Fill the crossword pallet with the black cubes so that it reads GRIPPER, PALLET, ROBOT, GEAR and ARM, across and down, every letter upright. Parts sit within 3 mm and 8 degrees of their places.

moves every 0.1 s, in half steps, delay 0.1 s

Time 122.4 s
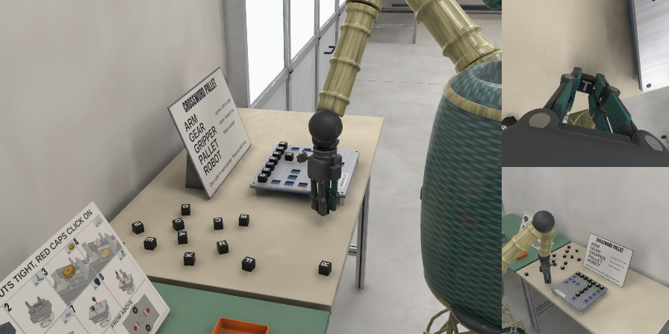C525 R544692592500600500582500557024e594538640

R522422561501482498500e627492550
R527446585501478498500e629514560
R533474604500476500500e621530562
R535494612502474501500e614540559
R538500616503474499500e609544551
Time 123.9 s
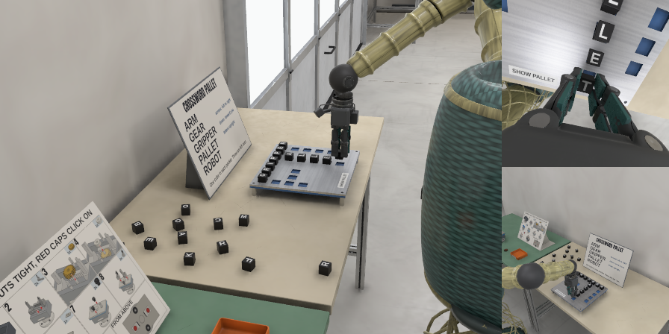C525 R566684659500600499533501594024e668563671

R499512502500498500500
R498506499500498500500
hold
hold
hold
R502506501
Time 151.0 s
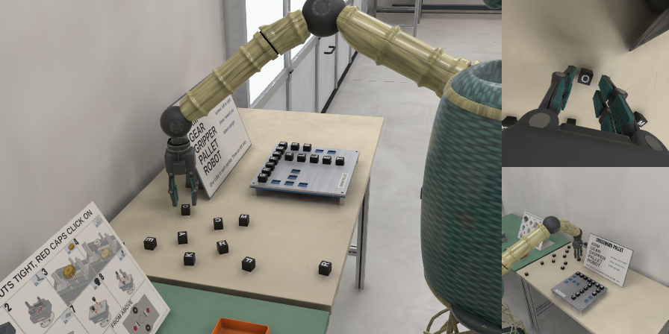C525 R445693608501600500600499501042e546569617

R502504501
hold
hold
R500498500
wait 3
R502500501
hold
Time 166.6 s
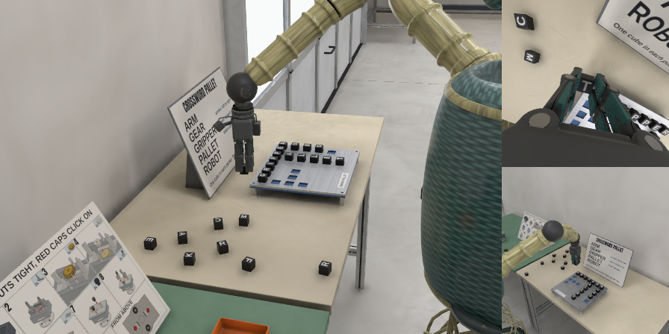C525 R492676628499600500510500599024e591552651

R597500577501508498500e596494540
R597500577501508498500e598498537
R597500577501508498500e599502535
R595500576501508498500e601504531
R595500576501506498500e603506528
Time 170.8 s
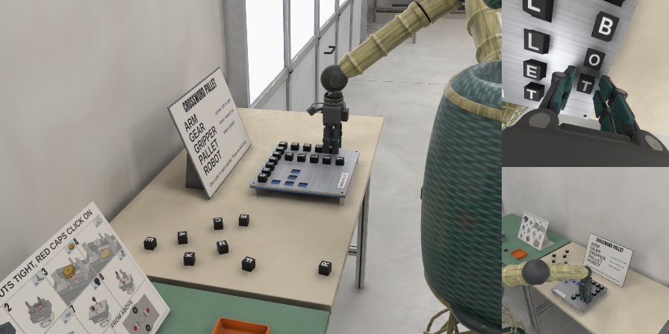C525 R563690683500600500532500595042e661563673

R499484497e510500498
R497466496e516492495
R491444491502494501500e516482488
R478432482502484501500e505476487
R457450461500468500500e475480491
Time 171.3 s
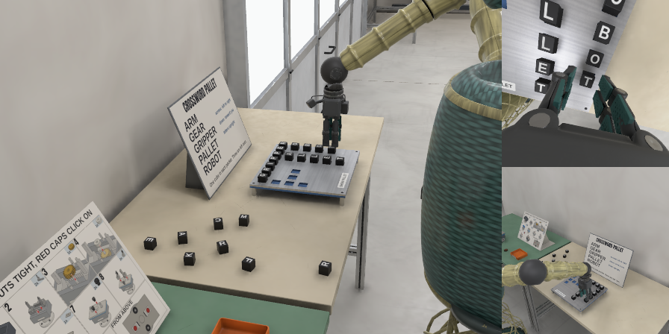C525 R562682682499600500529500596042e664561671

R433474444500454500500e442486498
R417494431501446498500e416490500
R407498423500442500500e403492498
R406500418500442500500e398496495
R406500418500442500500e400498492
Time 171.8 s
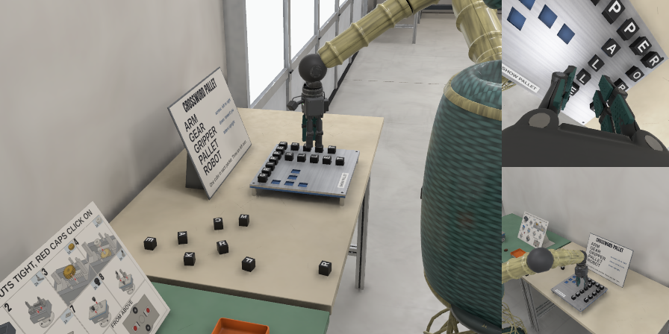C525 R542676665500600500483500599042e647556670

R404500417499442502500e399502489
R404500417499442502500e401506486
R404500417499442502500e400508483
R404500417499444502500e401512481
R403500419499444502500e403516478
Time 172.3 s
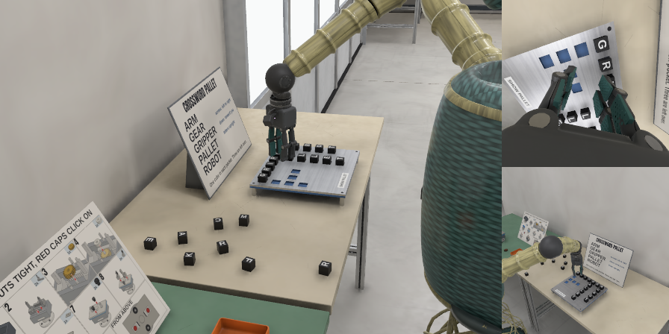C525 R516676642501600500435500576042e619557666

R405500420499442502500e405520474
R403500419499442502500e405522470
R403500419499442502500e404524467
R403500419499442502500e408528464
R403500419499442502500e410530461
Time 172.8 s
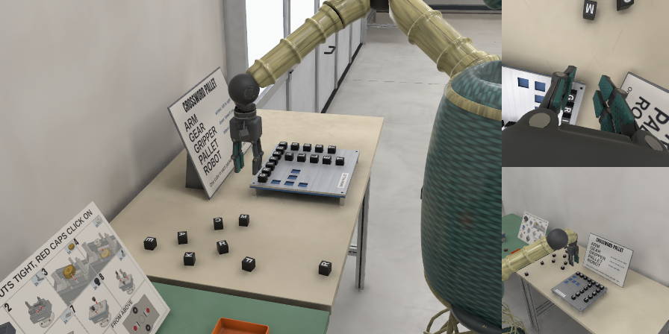C525 R490676620501600500405501531042e592562657

R403502419501442503500e410534456
R403500419501444503500e412536453
R403500419499444502500e414540449
R403500419499442502500e417540444
R403502419499442502500e418542438
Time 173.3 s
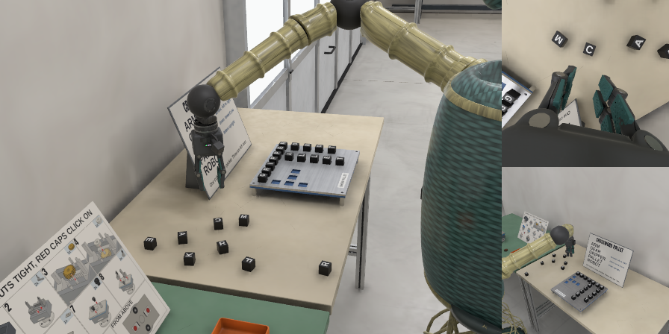C525 R463676598501600500403501477042e567571645

R405502420501442503500e419544434
R405506420501442503500e421550431
R405514420501444503500e422554422
R412532428499444502500e430562424
R423548436499442502500e439568431
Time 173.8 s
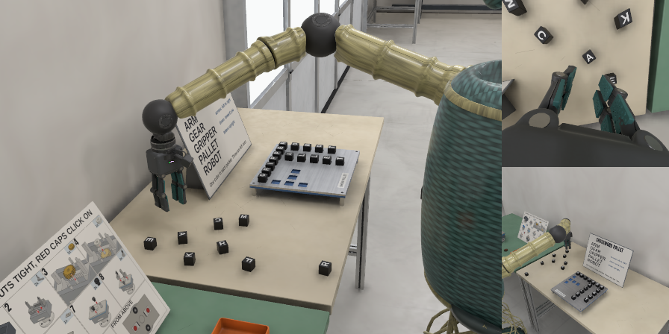C525 R438678576501600500428501430042e545584625

R441556453500444504500e453566448
R458552468500448504500e468556462
R477542483501462503500e480542478
R488532493501478503500
R496520500
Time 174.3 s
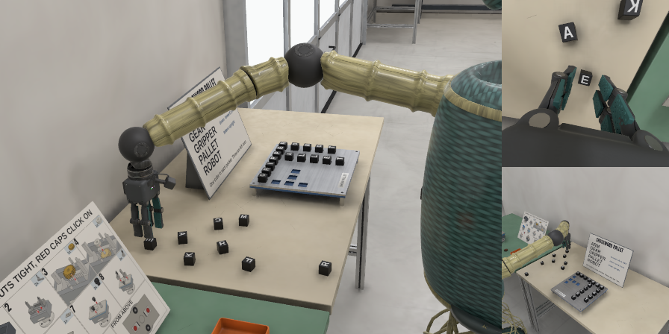C525 R426691566501600500465500406042e533600612

R500510500
R500502500
hold
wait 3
R501500503
hold
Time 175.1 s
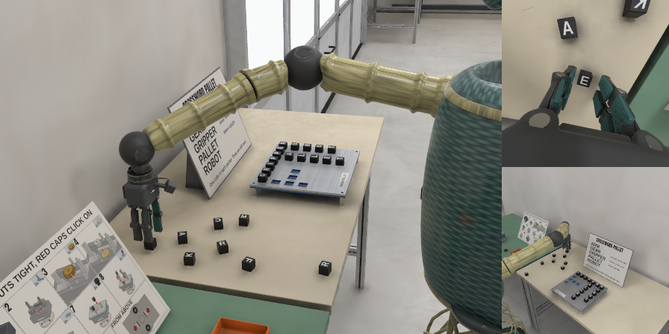C525 R426693566500600500467500406042e532602611

R502500501
hold
hold
R499508502
R497518501
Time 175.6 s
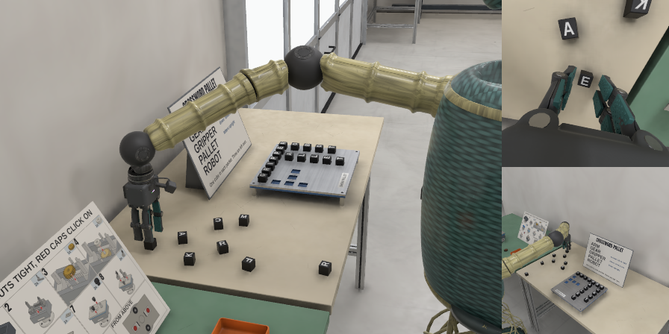C525 R426693566500600500467500406042e533602612

R497526501
R500526500
R501518498
R501510498
hold
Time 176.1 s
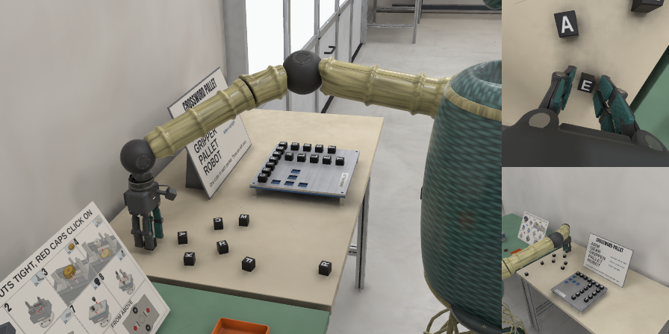C525 R425699567500600500467500406042e532605611

hold
hold
R500500500500500500460
R500500500500500500460
R500500500500500500460
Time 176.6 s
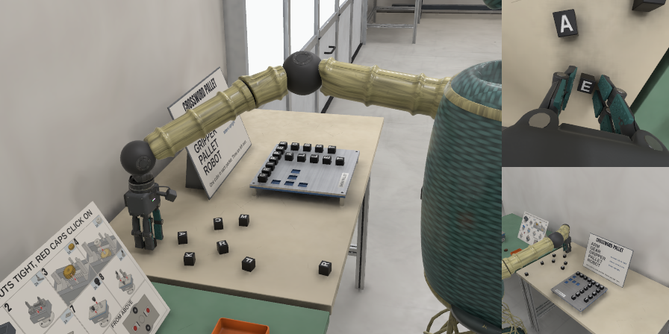C525 R425700567500600500467500406032e532605611

hold
hold
hold
R501490498
R501472498
R505444503500506500500e510468510
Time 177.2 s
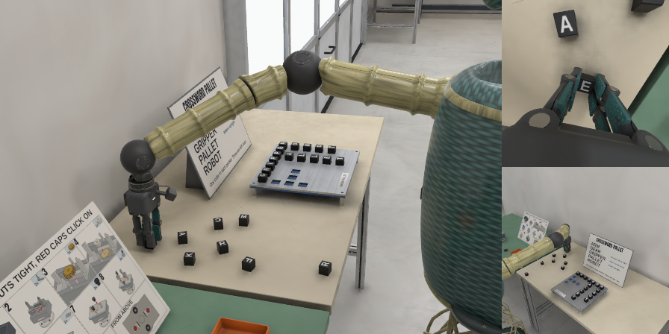C525 R425698567500600500467500406024e532605611

R513414509500514500500e519448519
R529406522500530500500e530432532
R550420538499552497500e543430548
R567448549499568497500e554434561
R577478559499574497500e559440563
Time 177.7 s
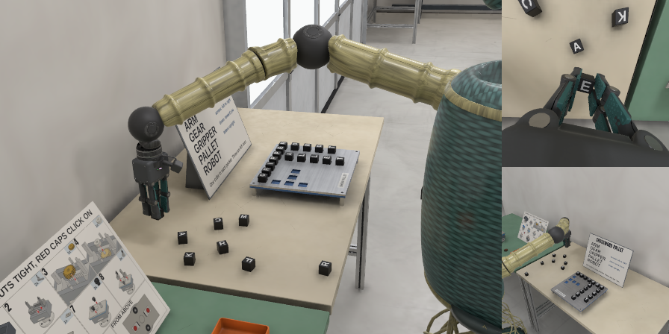C525 R433678573499600500441500420024e539590618

R582496562499576497500e562448563
R584500563499576497500e565450560
R584500563499576497500e566452555
R584500563499576497500e567452549
R584500563499576497500e567452545
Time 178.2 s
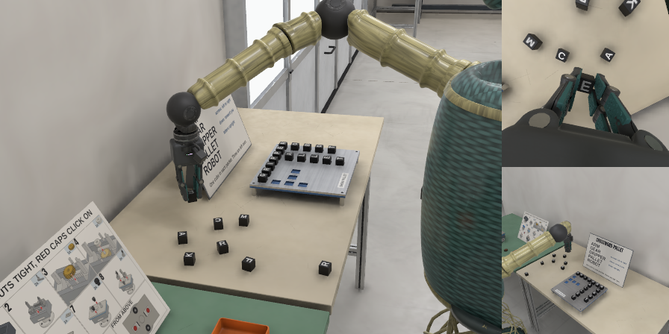C525 R455677589499600500403499478024e556575635

R584500563499576497500e569452541
R582500562498576499500e570452535
R584500563499576497500e570454531
R584500563499576497500e569456528
R582500562501576498500e569456523
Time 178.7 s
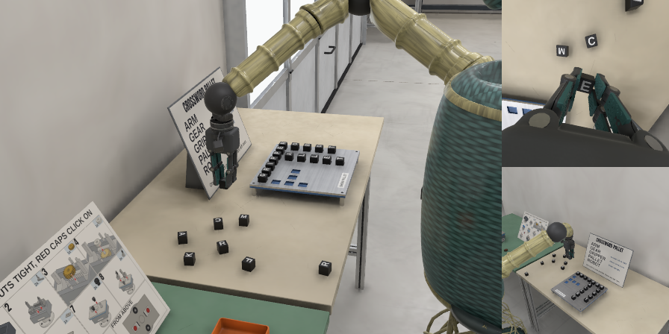C525 R478676606499600500412500547024e575562645

R582500560501576498500e568458518
R583500560499574497500
R581502561499574497500
R577504559499576497500e560462507
R569510553501576498500e548468503
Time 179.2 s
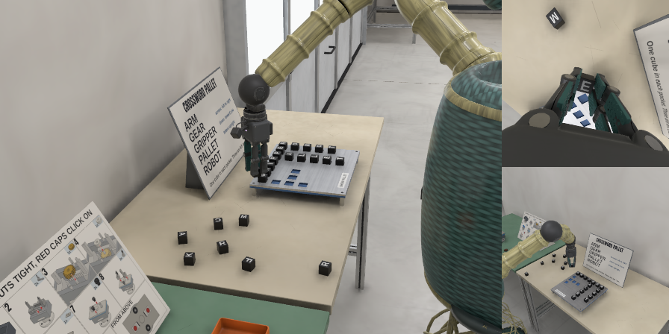C525 R500677623499600500464500593024e593550651

R559520543501574498500
R542528532501568498500
R525532520501560498500
R515528510501544498500e488494489
R507522504500520500500e490504497
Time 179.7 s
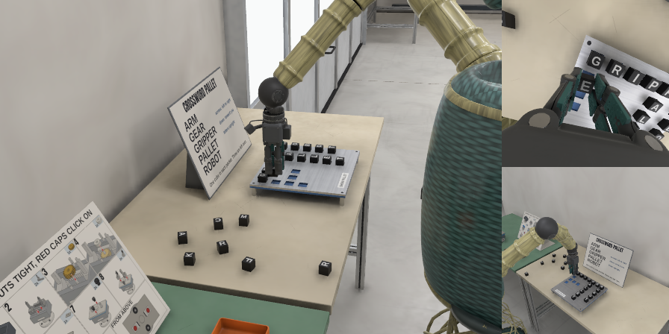C525 R513683633500600500527500596024e600543649

R502514501500506500500
R500506500
R498502499500500500500
hold
hold
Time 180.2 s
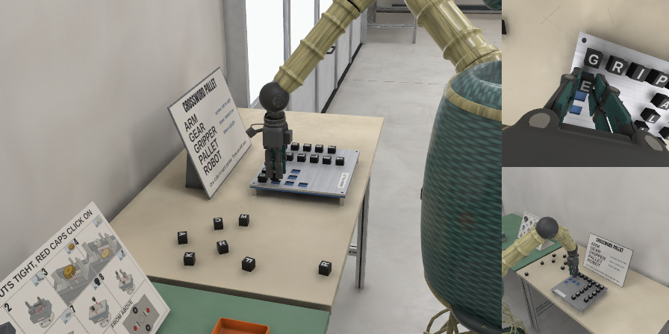C525 R513686633500600500532500595024e598544648

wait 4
R501500498
hold
hold
hold
R501504498
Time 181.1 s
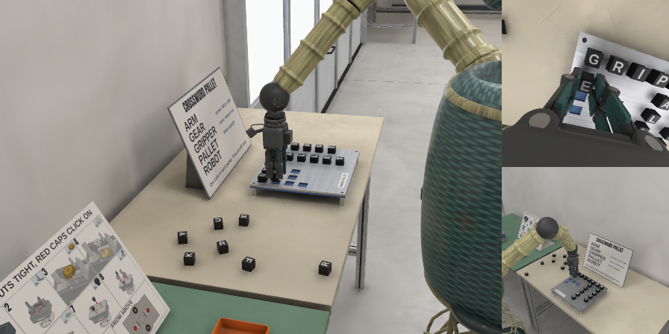C525 R513686633500600500532500595024e598544648

R503510499
R502514501500498500500
R500514500
R500512500
R501510498
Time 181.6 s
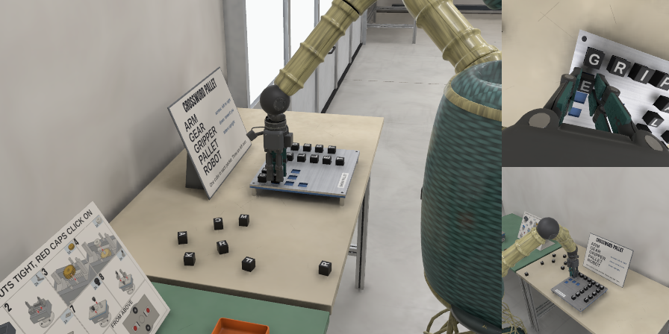C525 R513689633500600500531500595024e596545648

hold
hold
R498502499500500500518
hold
hold
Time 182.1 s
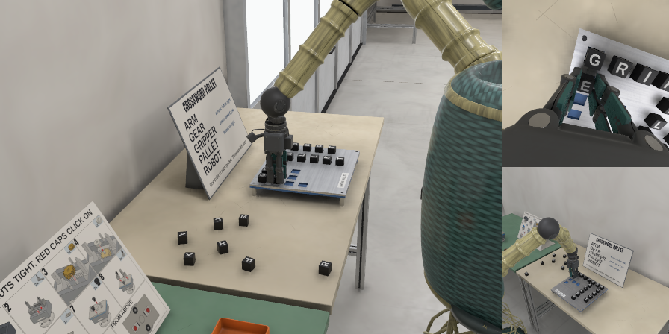C525 R514690633500600500531500595024e596546648

R501498498
R501496498
R500484500
R498470499
R493448492e525482500
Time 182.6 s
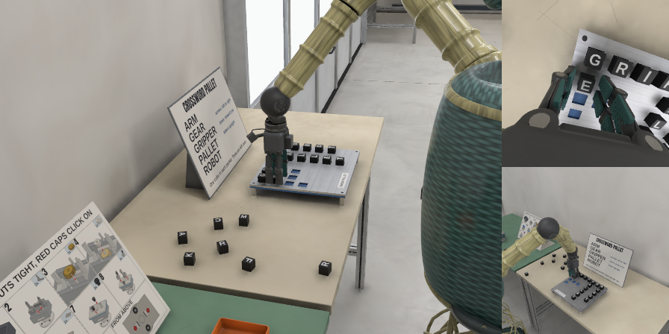C525 R513689633500600500531500595042e596545648

R484434483500498500500
R465448468500494500500
R444474447500488500500
R425492433501486498500e436510468
R416498423501488498500e424518464
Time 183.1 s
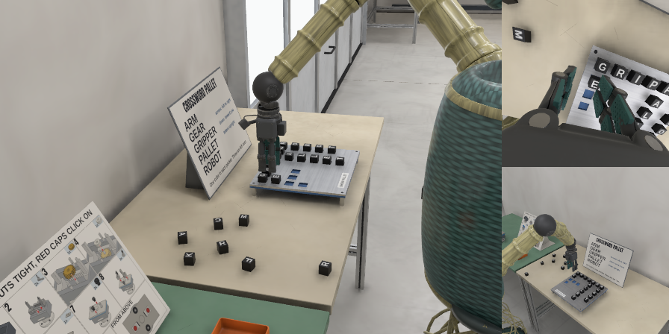C525 R506677626499600500526500596042e596541644

R414500420500488500500
R414500420499486502500
R414500420499486502500e425524458
R414500420499486502500e427528459
R414500420499486502500e428530452
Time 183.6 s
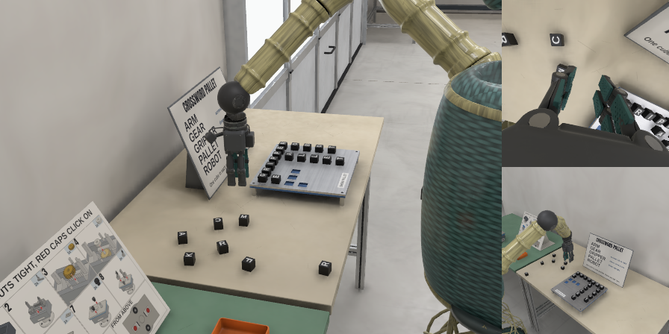C525 R483677605501600500514499599042e575546632

R412500419499488502500e428534448
R414508420499488502500e428540448
R416520423499486502500e428546448
R425536433499486502500e431554452
R435548443501488503500e439556458
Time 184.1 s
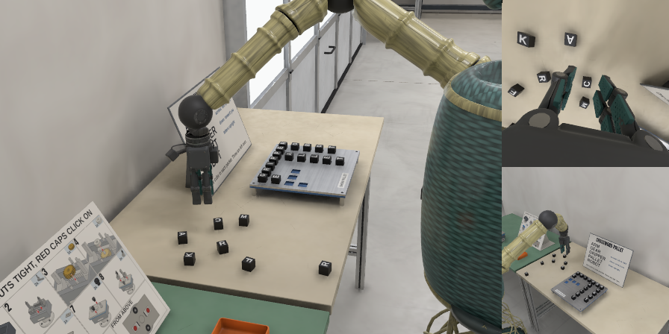C525 R459678583501600500502500600042e555556618

R453552457501488503500
R469550472499488502500
R484540487499492502500
R494530494501496503500
R499518497
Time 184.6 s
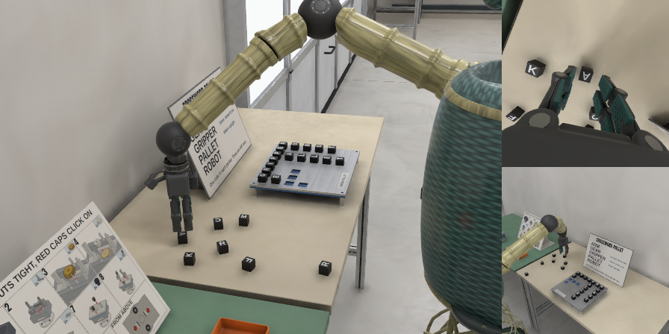C525 R448691572501600500491500600042e542569610

R500506500
R501500503500500500500
hold
R500500500
hold
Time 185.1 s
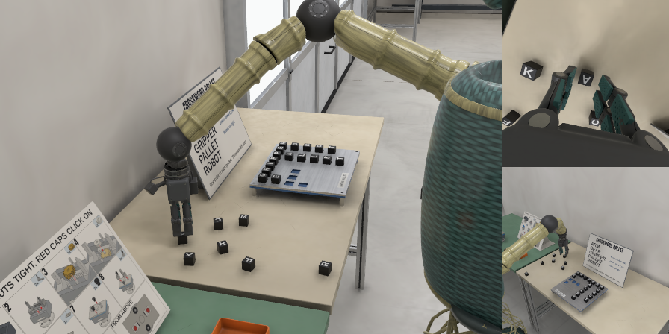C525 R447693572500600500490500600042e542570610

hold
R500508500
R499516502500502500500
R497522501
R498524499
